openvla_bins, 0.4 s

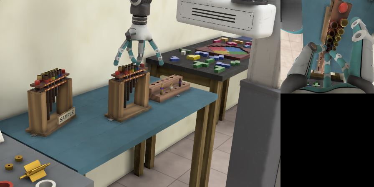R -11 -131 1499, -5 94 35, -20 -35 91, 14, tips 0 -15 146, 91 -29 144, 9 12 146, -9 12 146, -91 -29 144. Base. Camera 1223, 5 -94 -34

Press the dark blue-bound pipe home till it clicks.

127 121 131 128 128 128 45 128 122 128 142 123 118 132 133 128 124 133 128 114 123 118 128 128 128
